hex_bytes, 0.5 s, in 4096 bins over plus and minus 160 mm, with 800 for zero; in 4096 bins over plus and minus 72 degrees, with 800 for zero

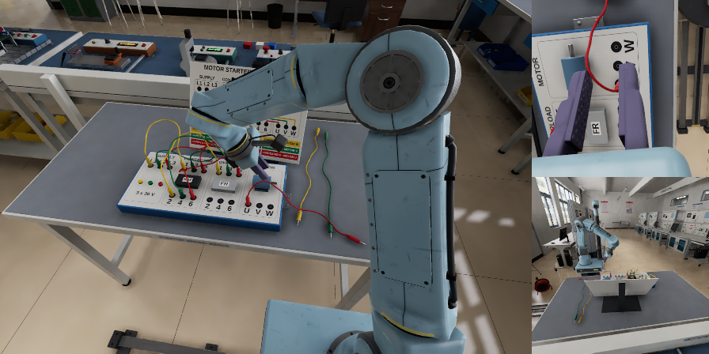R -6 460 398, 50 86 -2, -4 0 -100, 24. Base. Head 8 50. Camera 1480, 0 77 64, 100 0 0

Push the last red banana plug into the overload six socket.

9B57048E16746FAB6AABF800800800800800
